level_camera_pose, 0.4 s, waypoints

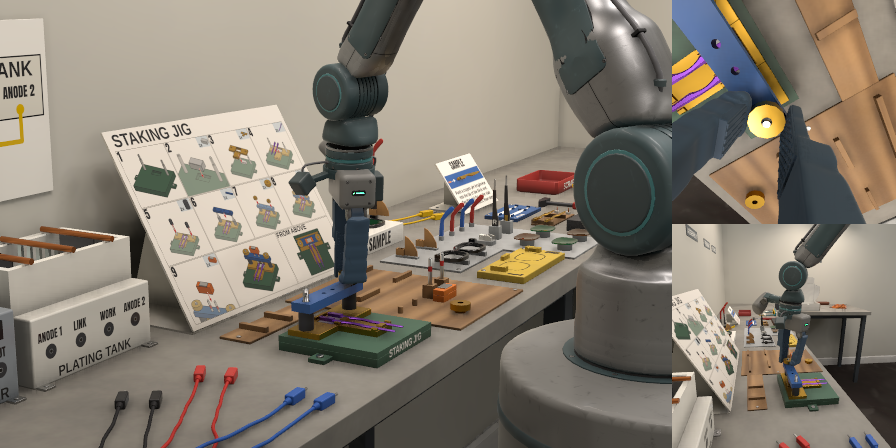R 13 379 1490, -2 100 9, -21 -9 97, 29. Base. Camera 454, 0 21 98, 100 1 0
R503595623498600509479491597029 B500500500

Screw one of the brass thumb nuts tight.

R504595623501600509515491598016
